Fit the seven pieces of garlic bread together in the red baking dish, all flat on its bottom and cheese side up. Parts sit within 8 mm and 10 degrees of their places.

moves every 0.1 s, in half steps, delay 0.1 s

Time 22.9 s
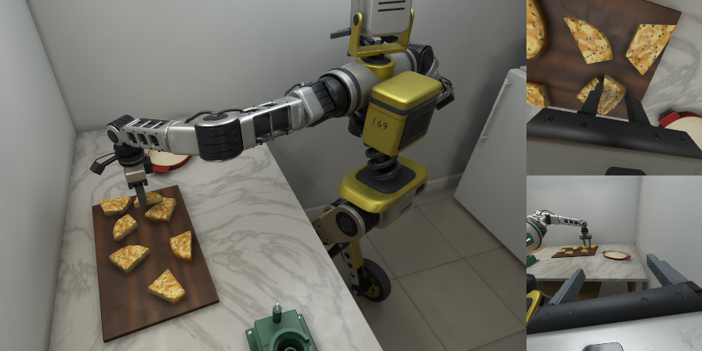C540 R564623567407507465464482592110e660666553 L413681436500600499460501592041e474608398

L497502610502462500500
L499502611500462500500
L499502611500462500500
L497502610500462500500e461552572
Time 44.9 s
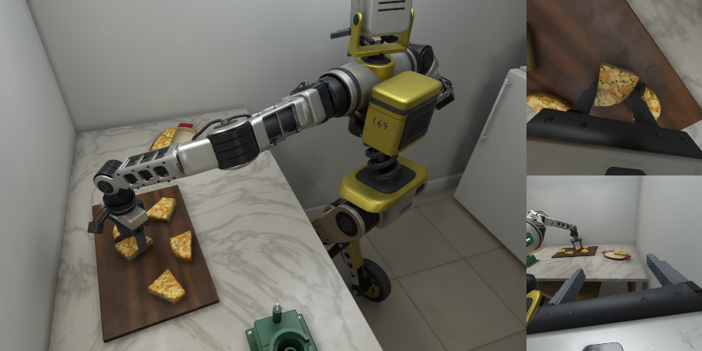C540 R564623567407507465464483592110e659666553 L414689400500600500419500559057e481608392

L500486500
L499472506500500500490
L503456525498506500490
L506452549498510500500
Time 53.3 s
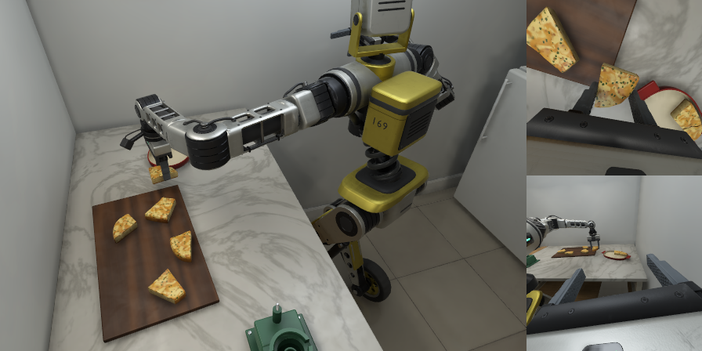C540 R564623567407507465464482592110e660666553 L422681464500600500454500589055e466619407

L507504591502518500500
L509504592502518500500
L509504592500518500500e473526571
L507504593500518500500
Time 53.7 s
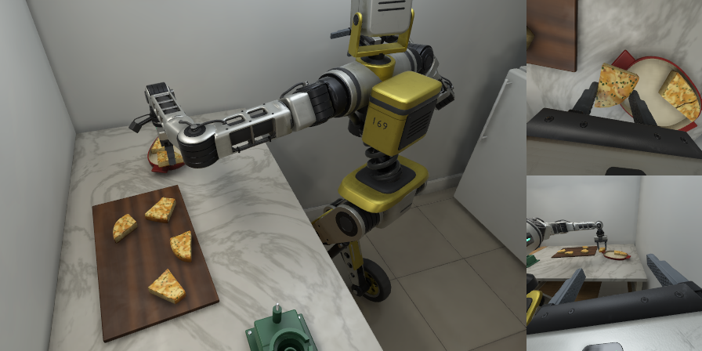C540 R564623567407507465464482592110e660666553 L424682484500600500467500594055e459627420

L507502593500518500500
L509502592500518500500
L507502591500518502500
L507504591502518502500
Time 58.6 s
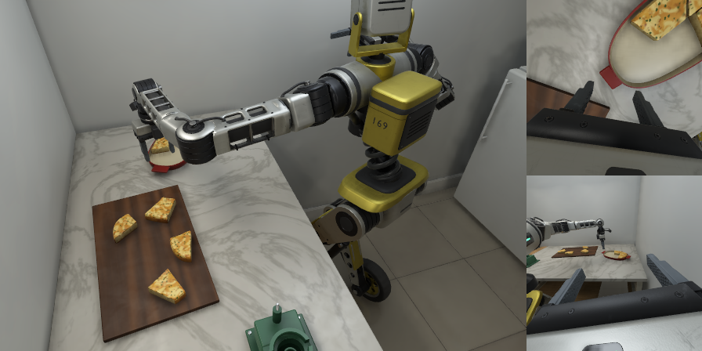C540 R564623567407507465464483592110e659666553 L416678478500600500586500552070e459624419

L484502432500538500500
L486500432500538500500
L486500434500538500500
L484502434500538500500
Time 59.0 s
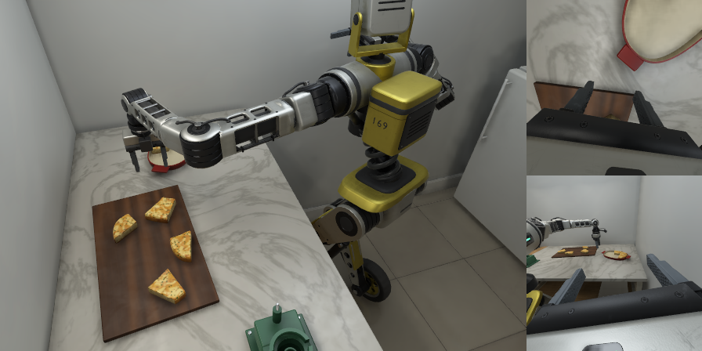C540 R564623567407507465464483592110e659666553 L413678463500600500597500526070e463621411

L484500434500538500500
L484500432500538500500
L486500432500538500500
L484500432498538500500
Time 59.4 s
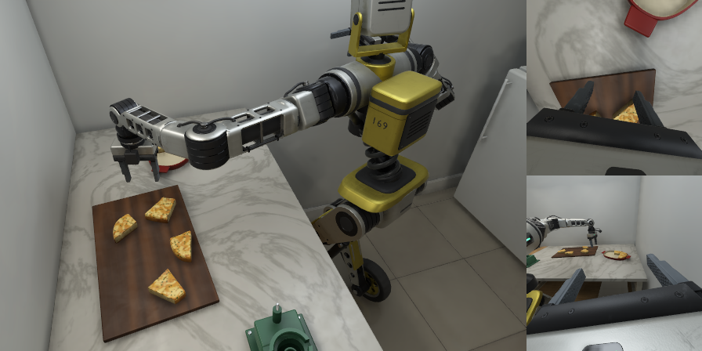C540 R564623567407507465464483592110e659666553 L409678449500600500600500498070e467617406

L484500434498538500500
L484502434500538500500
L486500432500538500500
L486500434500538500500
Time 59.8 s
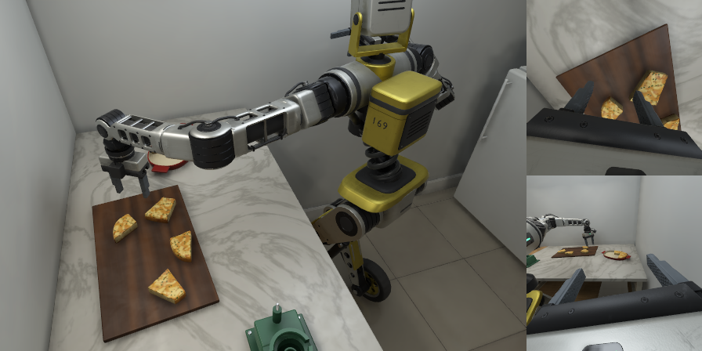C540 R564623567407507465464483592110e659666553 L406679435500600500596500471070e470614402

L485500438500536500500
L488502446500532500500
L491500459500524500500
L494500469500516500500
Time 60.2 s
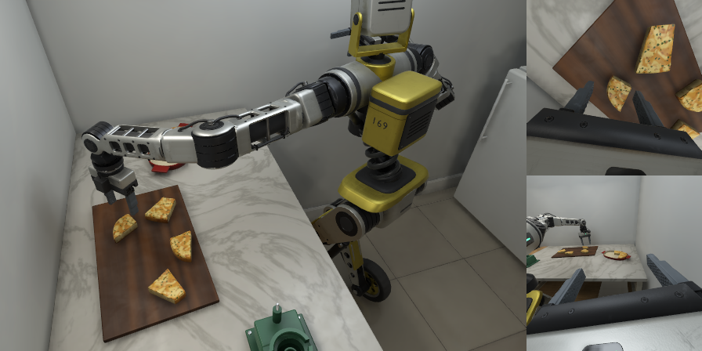C540 R564623567407507465464483592110e659666553 L403679421500600500585500447070e471613400

L496500483500508500500
hold
hold
hold
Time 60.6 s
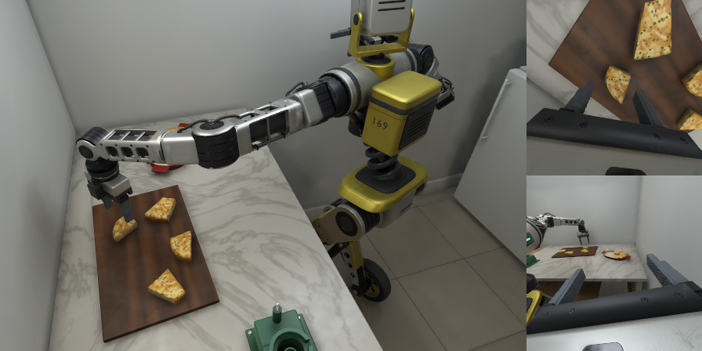C540 R564623567407507465464483592110e659666553 L402679417500600500581500441070e471613400

hold
L500512498498502500489
L503524494
L503538492
L501544492500500500492
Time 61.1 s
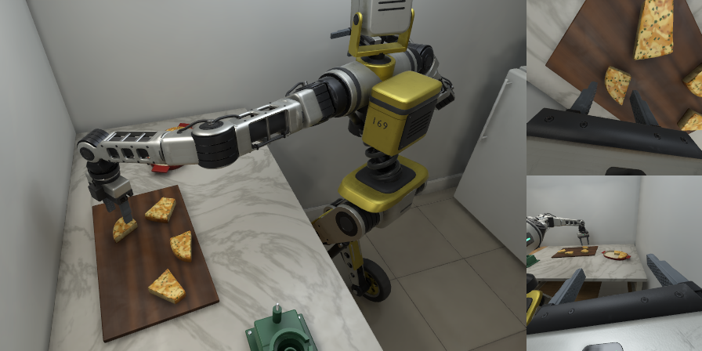C540 R564623567407507465464483592110e659666553 L402681417500600499580499440059e471613400

L500540496
L500528500
L500514500
hold
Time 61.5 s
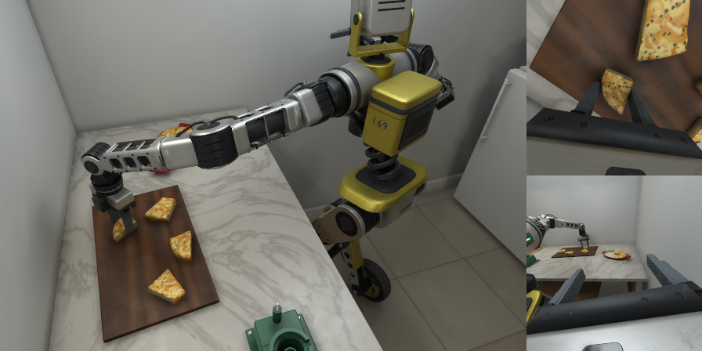C540 R564623567407507465464483592110e659666553 L403689416500600499580499440051e470614401

hold
L500500500500500500496
hold
L500500500500500500493
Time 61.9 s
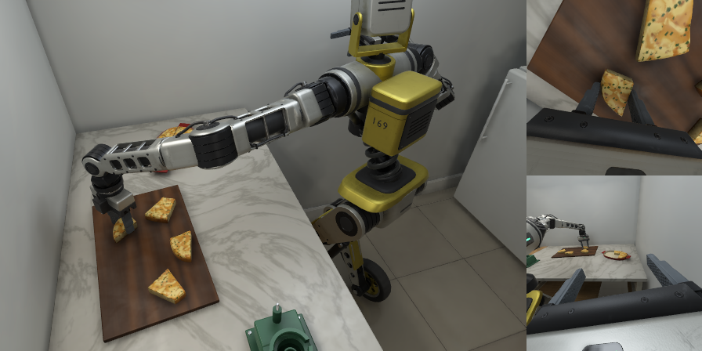C540 R564623567407507465464483592110e659666553 L403690416500600499580499440049e470614401

hold
hold
hold
hold
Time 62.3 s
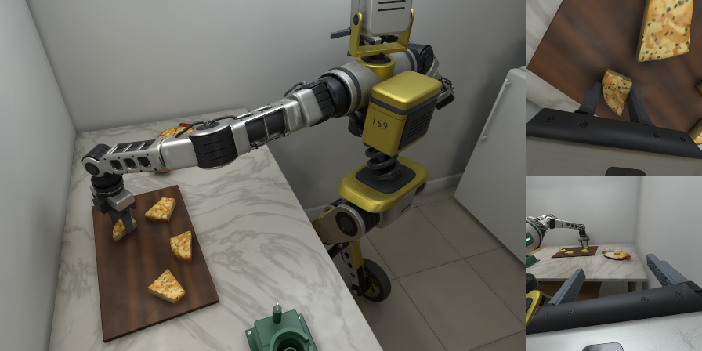C540 R564623567407507465464483592110e659666553 L403690416500600499580499440045e470614401

hold
L500488500502500500490
L500476502502500500490
L503462508500494502500e510498487
L503460512500490500503
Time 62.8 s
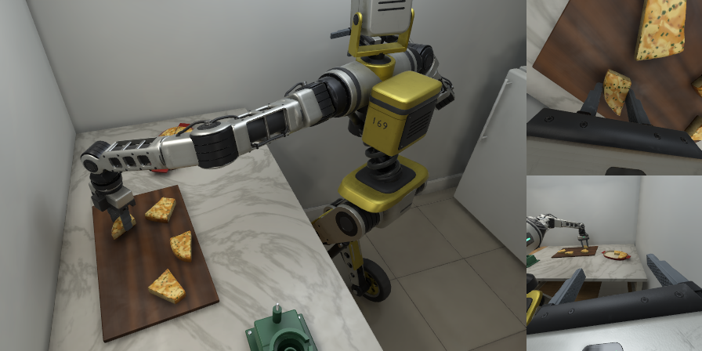C540 R564623567407507465464483592110e659666553 L403686416500600500580500440041e471614401

L501474508
L500494500500498500500
hold
hold
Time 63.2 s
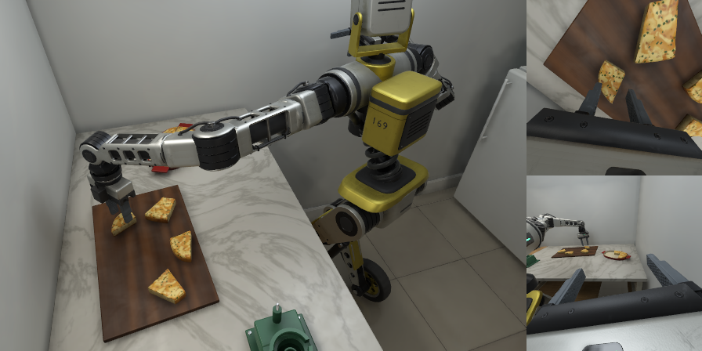C540 R564623567407507465464483592110e659666553 L403682417500600500583500444044e472614400

L500500500500500500515
L498502502500504500500
L497504506500508500500
L495508511500512500500
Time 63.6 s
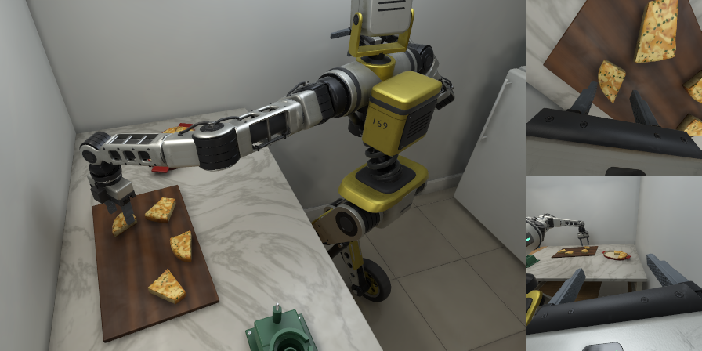C540 R564623567407507465464482592110e659666553 L403682418500600500582500442059e472614400

L492512515500516500500
L492522513500514500500
L495530507500510500493
L498530502
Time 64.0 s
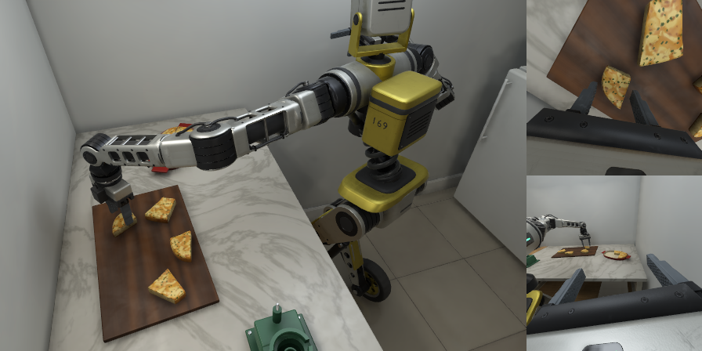C540 R564623567407507465464483592110e659666553 L401686420500600500576500435059e470615402

L500524500
hold
L500504500
hold
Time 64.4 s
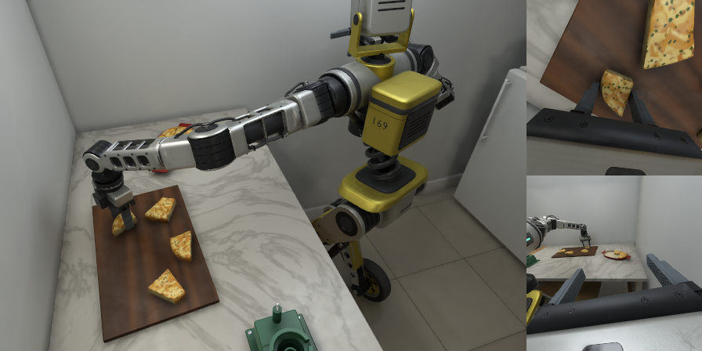C540 R564623567407507465464483592110e659666553 L401690420500600500575500434052e469616403

L500500500500500500495
hold
hold
hold
L500500500500500500494
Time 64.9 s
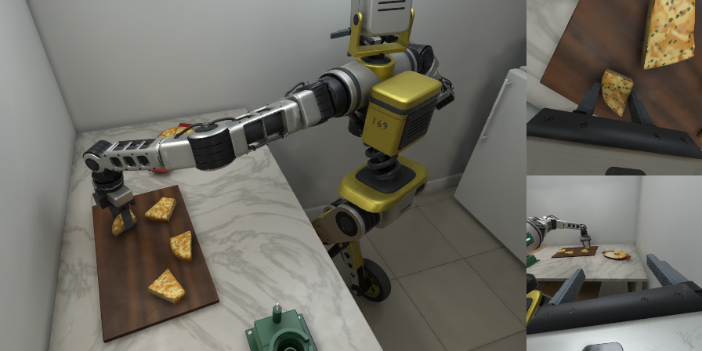C540 R564623567407507465464483592110e659666553 L401690420500600500575500434048e469616403

L500498500
hold
hold
hold
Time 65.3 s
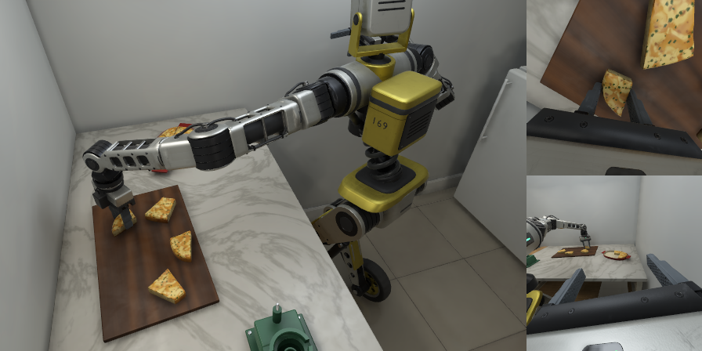C540 R564623567407507465464483592110e659666553 L401690420500600500575500434045e469616403

hold
L500498500500500498490
L500496500
L500494502
L500494500500500500503
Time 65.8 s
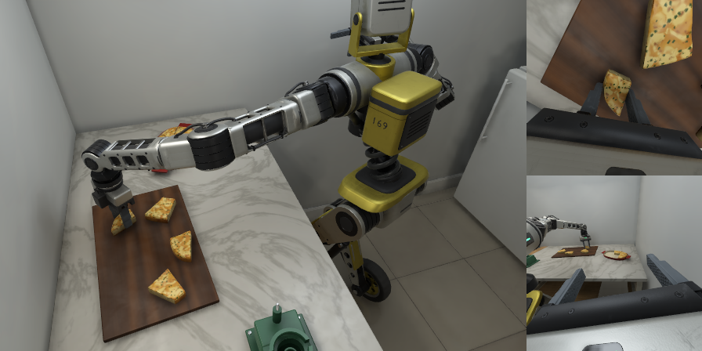C540 R564623567407507465464483592110e659666553 L401689420501600500575500434041e469616403

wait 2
L500500500
hold
L500502500500500500497
L500506500500500500509
L502508500
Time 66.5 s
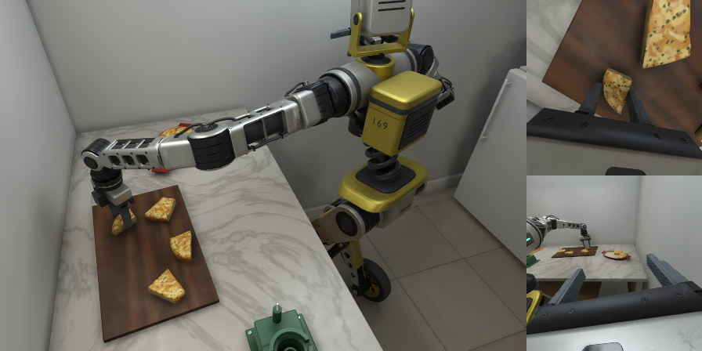C540 R564623567407507465464483592110e659666553 L401689420501600500575500434045e469616403

L502510500
hold
hold
L500502500
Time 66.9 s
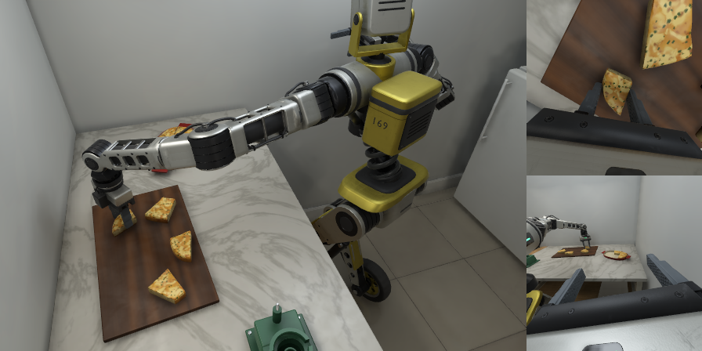C540 R564623567407507465464483592110e659666553 L401689420500600500575500434045e469616403

L500500500
L500496500
L500488500
L500482500
L500478500
L500476500
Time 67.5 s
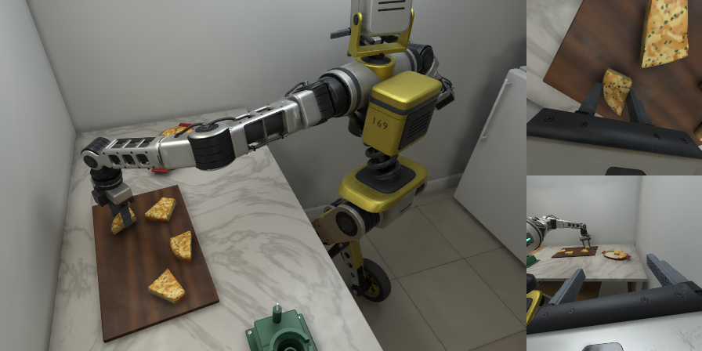C540 R564623567407507465464483592110e659666553 L401687420501600500575500434045e469616403

L500478500
L500486500
L500494500
hold
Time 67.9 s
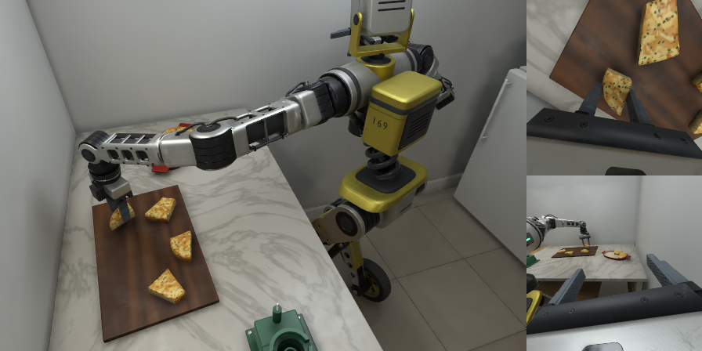C540 R564623567407507465464482592110e659666553 L401683420501600500575500434045e470615402

hold
L500498504500498502500
L501498508500494502500
L504496515500486502500
L508496519500480500500
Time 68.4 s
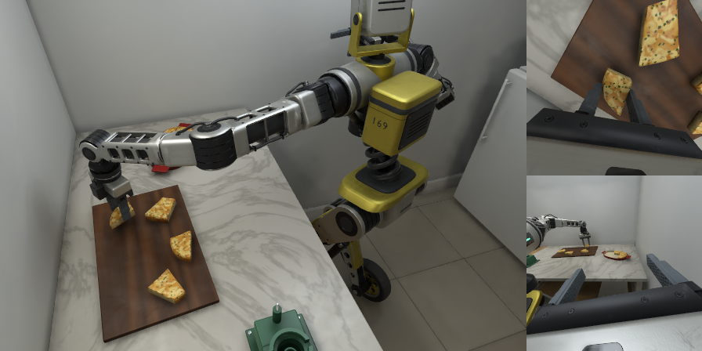C540 R564623567407507465464483592110e659666553 L401683421500600500576500435045e470615402

L509494525500474500500
L510492533500468500500
L512492538500464500500
L512492538500464500500
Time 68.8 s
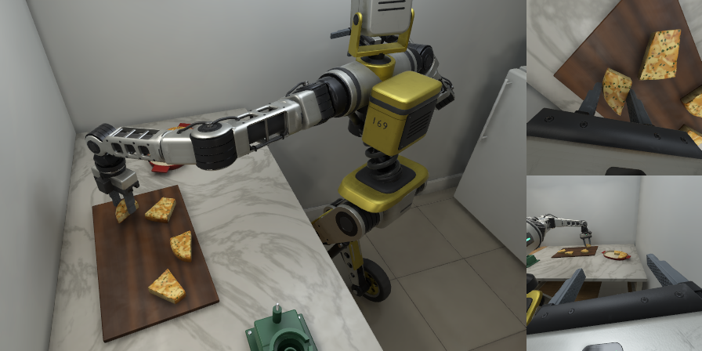C540 R564623567407507465464483592110e659666553 L403681427499600500587500450045e470615401

L510494537500464498500
L512494538500464498500
L512496538500464500500
L512498538500462500500
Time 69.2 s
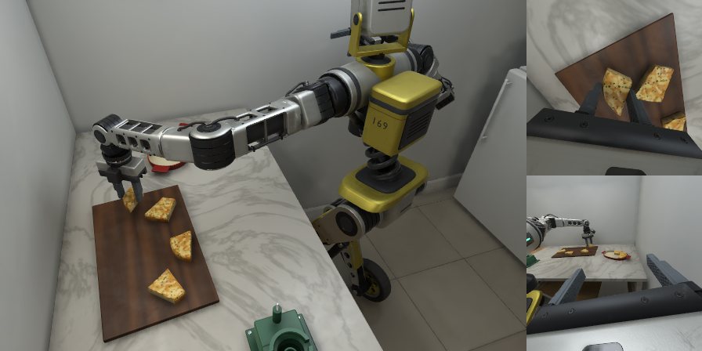C540 R564623567407507465464483592110e659666553 L406680435500600500597500475045e469615402

L512500538500462500500
L512502538500464500500
L512502538500464500500
L512502538500464500500
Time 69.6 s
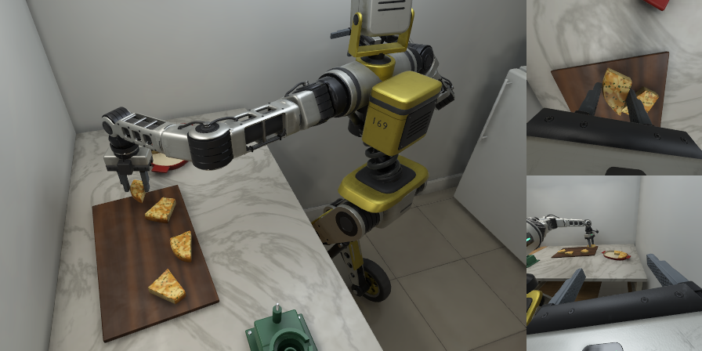C540 R564623567407507465464483592110e659666553 L408680443500600499600500502045e468616404

L512502538500462500500
L512502538500462500500
L512502538500464500500
L512502538500464500500
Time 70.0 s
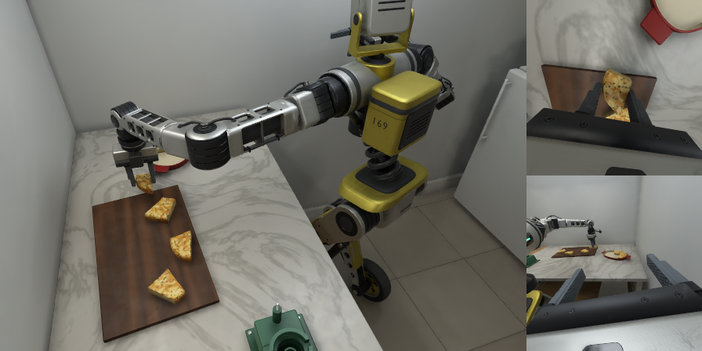C540 R564623567407507465464483592110e659666553 L411680451500600499596500530045e466618406

L512502538500464500500
L512502538500462500500
L510502537502462500500
L510502537502464500500
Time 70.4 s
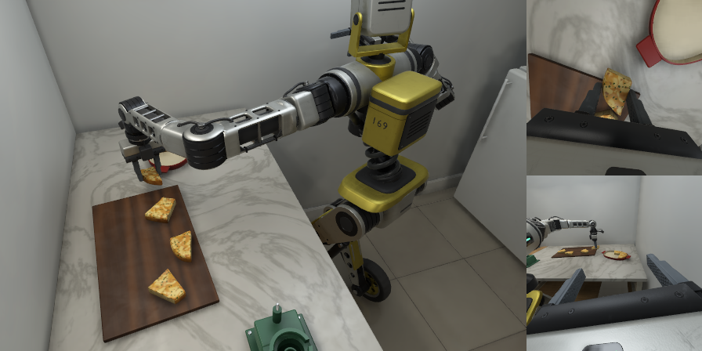C540 R564623567407507465464483592110e659666553 L413681458500600499584500554045e464620409

L512502538500464500500
L514502538500464500500
L512502538500462500500
L512502538500462500500
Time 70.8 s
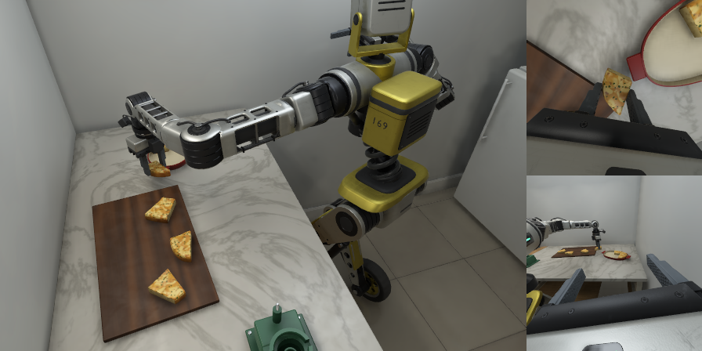C540 R564623567407507465464483592110e659666553 L416681467500600500567500575045e462622412

L512502538500464500500
L512502538500464500500
L510502535500464500500
L512502538500464500500e489506523
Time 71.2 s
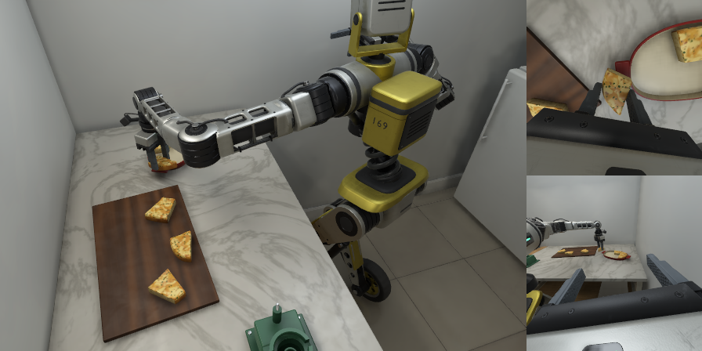C540 R564623567407507465464483592110e659666553 L418682475500600500544500590045e460624416

L512502538500462500500e489502523
L512502538500462500500
L512502538500464500500
L510502535500466500500
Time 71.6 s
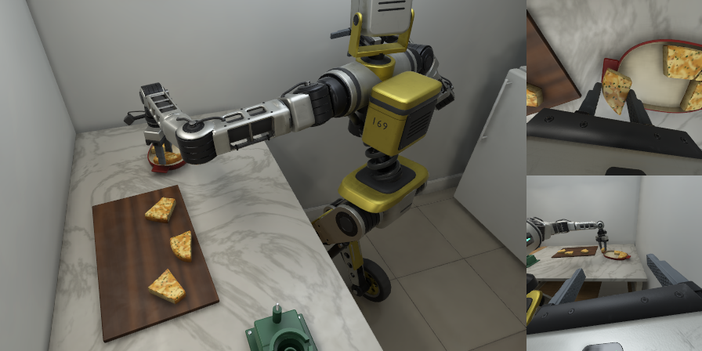C540 R564623567407507465464483592110e660666553 L420682482500600500518500598045e458625421

L509502529500472500500
L506502521500480500500
L504500515500486500500
L505500511500488500500
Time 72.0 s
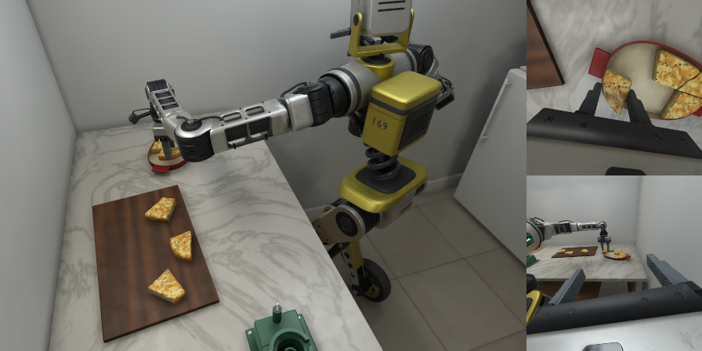C540 R564623567407507465464483592110e659666553 L422683489500600500497500600045e457627426

L503500506
hold
hold
L500508500498498500500
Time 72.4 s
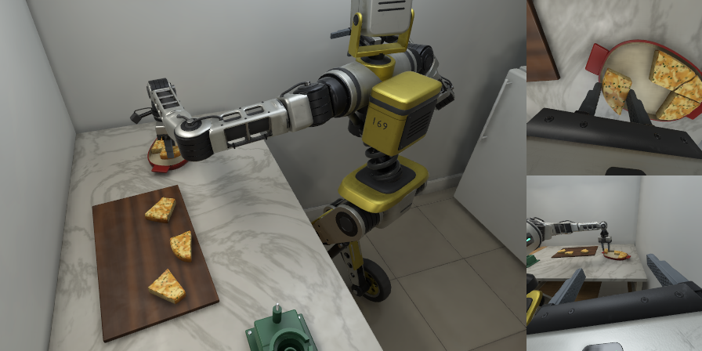C540 R564623567407507465464483592110e659666553 L423683490500600500492500600045e456627427

L500514498494498499500
L500522498
L498526500
L500526500
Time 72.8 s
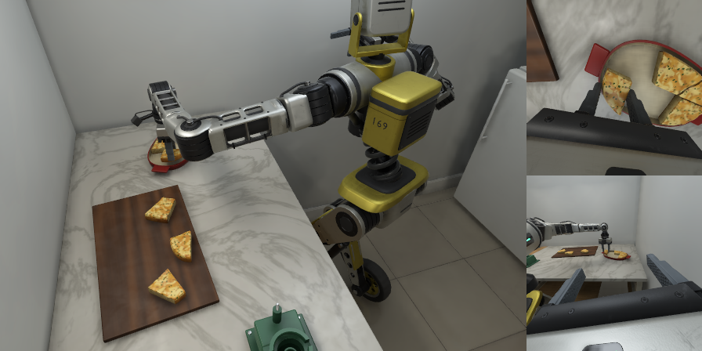C540 R564623567407507465464483592110e659666553 L423686490501600497491503600045e456628428

L500520500500500498510
L500510500
L500504500500500500500
hold
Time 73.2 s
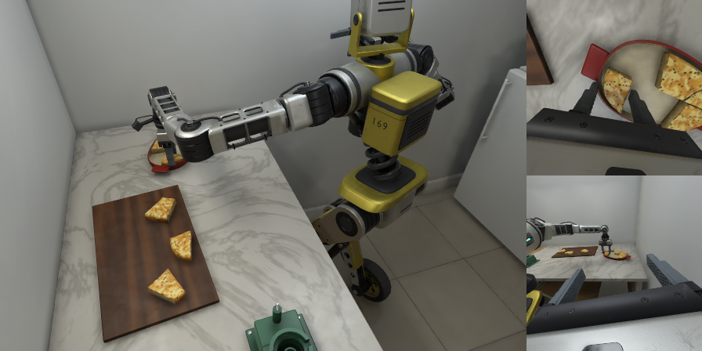C540 R564623567407507465464483592110e659666553 L423690490502600497491503600055e456629428

hold
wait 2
L500500500500500500495
hold
hold
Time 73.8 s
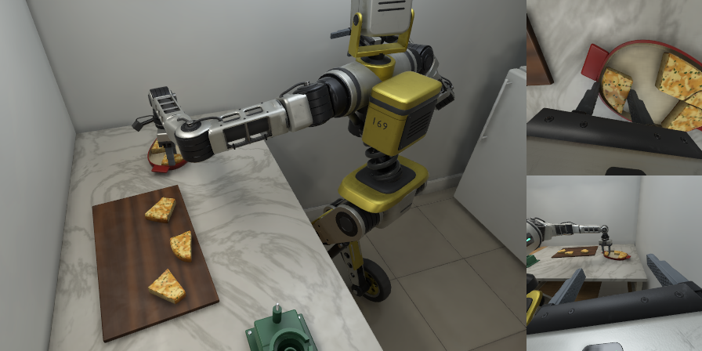C540 R564623567407507465464483592110e659666553 L423690490501600497491503600050e456630428

L500500500500500500507
hold
hold
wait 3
L500486500
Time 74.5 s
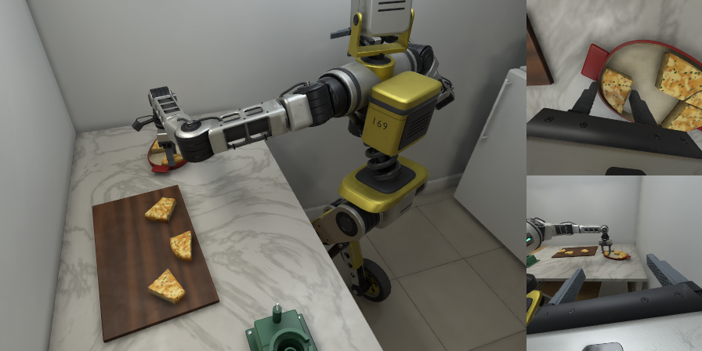C540 R564623567407507465464483592110e659666553 L423690490501600497491503600057e456630428

L500468496498500502503
L504446480497502506500
L507436459495506511506
L510452431491512521500
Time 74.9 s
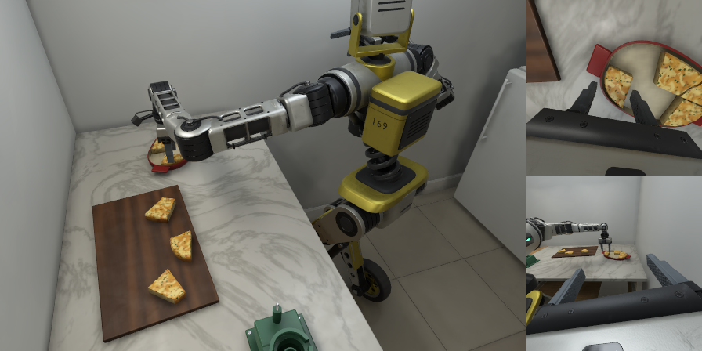C540 R564623567407507465464483592110e659666553 L423684489499600496491504600060e456628426

L513478411489516527505
L514494401489518529500
L514496401489520529506
L514496401489520529500
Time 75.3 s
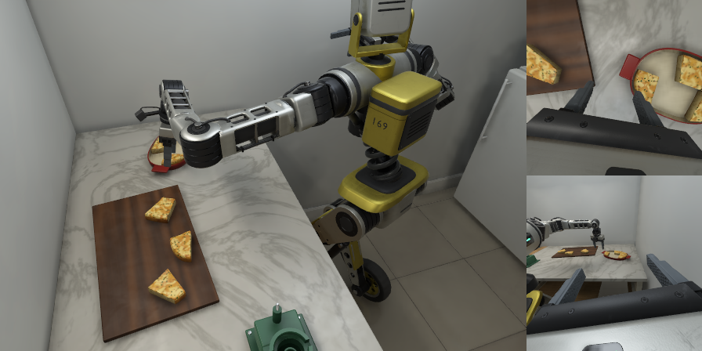C540 R564623567407507465464483592110e659666553 L425677471480598490500510599071e464620410

L513496403491520529506
L513496403493520529500
L513496405493520529505e595440433
L513496409495520530500e599448443
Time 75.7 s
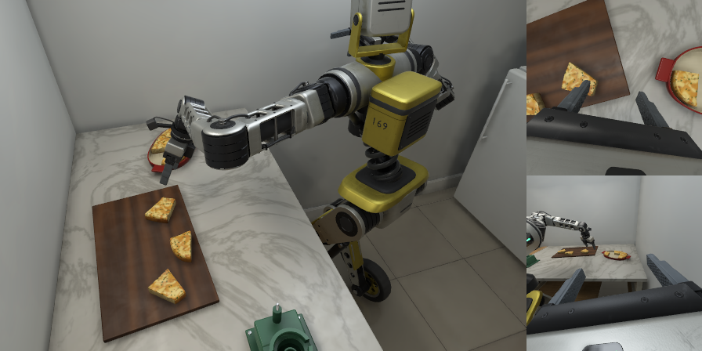C540 R564623567407507465464483592110e659666553 L428676450458590488512519598083e480608393

L512496419495518526500
L511496439496514518500
L508498463499510512500
L502500482
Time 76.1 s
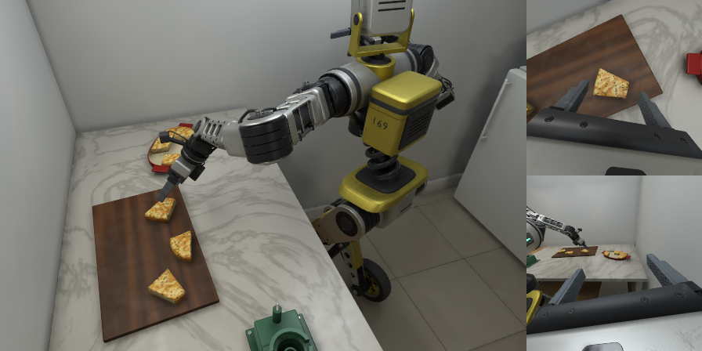C540 R564623567407507465464482592110e659666553 L431675433441580492521525594088e498598384

hold
hold
hold
L498502500500498496500
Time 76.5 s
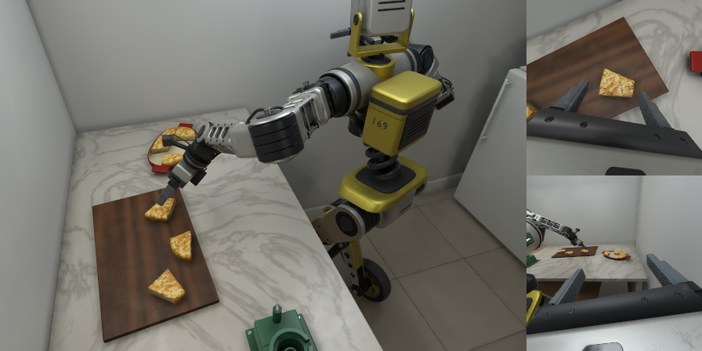C540 R564623567407507465464483592110e659666553 L431675431438578493522526594088e501597383

L496506500501498490500
L494510499502496480500
L492512499503494472500
L490514499506494466500
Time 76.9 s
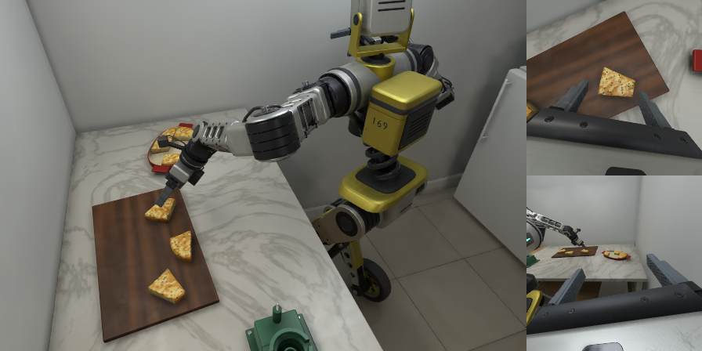C540 R564623567407507465464483592110e659666553 L431676431445583493522523595088e499597384

L490516501506494464500
L490516501506494462500
L490516501506496462500
L490518499506496464500
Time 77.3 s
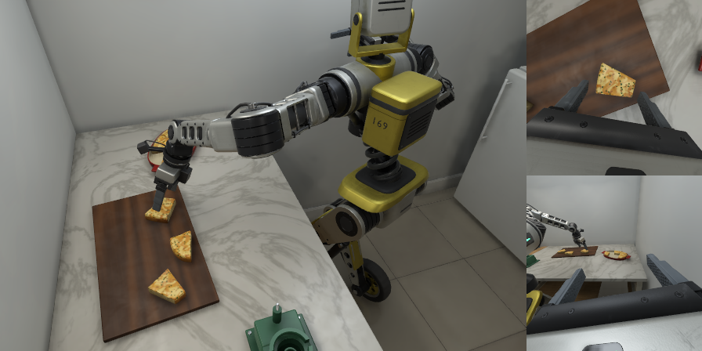C540 R564623567407507465464483592110e659666553 L428680431468595495523513596088e492597387

L490518501506496464500
L492522503506498468500
L494526501505500474494
L496530500502500484500
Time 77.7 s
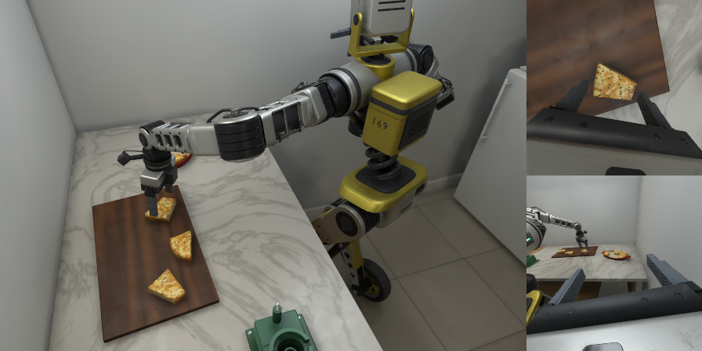C540 R564623567407507465464483592110e659666553 L426684431493600499523503597088e484603391

L498528498
L500516500
hold
L500500500
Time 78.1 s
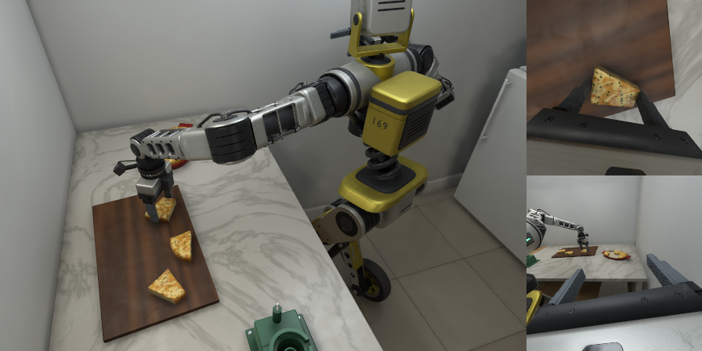C540 R564623567407507465464483592110e659666553 L426689431500600500523500597082e480605393

L500500498500500500495
hold
hold
L500500500500500500495
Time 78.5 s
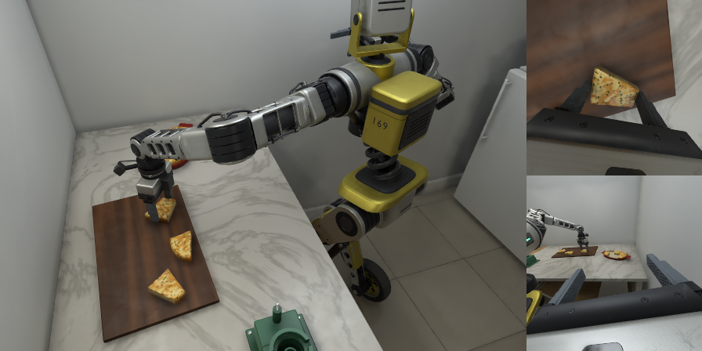C540 R564623567407507465464483592110e659666553 L426689431500600500523500597078e480605393

hold
L500502500500500500493
hold
L500500500
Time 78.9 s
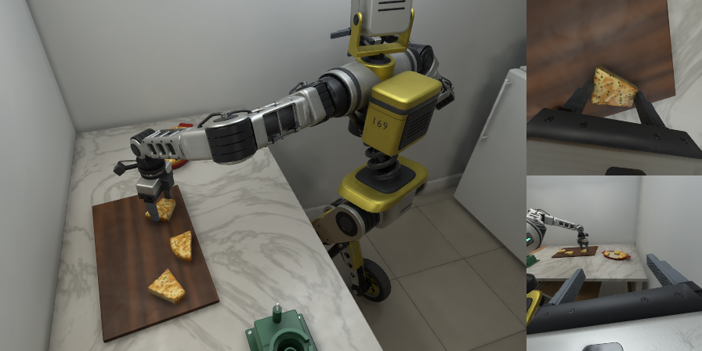C540 R564623567407507465464483592110e659666553 L426689431500600500523500597073e480605393

hold
L500500500500500500490
hold
L500500500500500500503
